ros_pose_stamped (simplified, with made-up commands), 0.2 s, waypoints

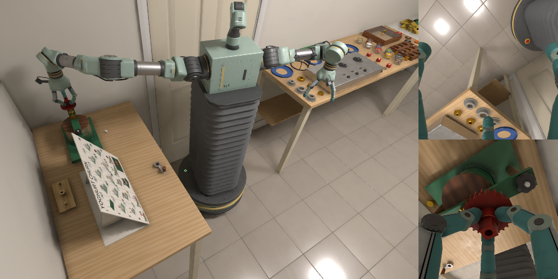R -76 -813 238, 0 0 -100, -66 75 0, 20, tips 0 -18 146, 16 9 146, -15 8 146. L 241 440 287, 1 0 -100, 0 -100 0, 142, tips 0 82 147, 71 -41 147, -71 -41 147. Base. Camera 1095 -564 1113, -62 28 -73, 34 94 7
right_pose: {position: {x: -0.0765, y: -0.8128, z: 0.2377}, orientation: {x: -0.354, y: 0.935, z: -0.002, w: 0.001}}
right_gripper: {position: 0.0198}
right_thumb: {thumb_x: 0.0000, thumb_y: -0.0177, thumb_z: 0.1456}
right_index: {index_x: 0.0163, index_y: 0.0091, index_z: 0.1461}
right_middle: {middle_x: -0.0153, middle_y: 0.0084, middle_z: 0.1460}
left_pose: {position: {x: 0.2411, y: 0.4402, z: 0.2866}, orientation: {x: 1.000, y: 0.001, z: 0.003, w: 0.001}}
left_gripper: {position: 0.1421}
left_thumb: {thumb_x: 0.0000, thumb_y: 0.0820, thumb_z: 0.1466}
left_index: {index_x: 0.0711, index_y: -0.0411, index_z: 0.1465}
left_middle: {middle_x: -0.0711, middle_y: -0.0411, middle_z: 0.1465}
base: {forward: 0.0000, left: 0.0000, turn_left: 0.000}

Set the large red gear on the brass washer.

right_pose: {position: {x: -0.0770, y: -0.8123, z: 0.2302}, orientation: {x: -0.354, y: 0.935, z: -0.002, w: 0.001}}
right_gripper: {position: 0.0051}
right_thumb: {thumb_x: 0.0000, thumb_y: -0.0042, thumb_z: 0.1390}
right_index: {index_x: -0.0035, index_y: -0.0018, index_z: 0.1351}
right_middle: {middle_x: 0.0037, middle_y: -0.0016, middle_z: 0.1350}
left_pose: {position: {x: 0.2409, y: 0.4399, z: 0.2867}, orientation: {x: 1.000, y: 0.001, z: 0.003, w: 0.000}}
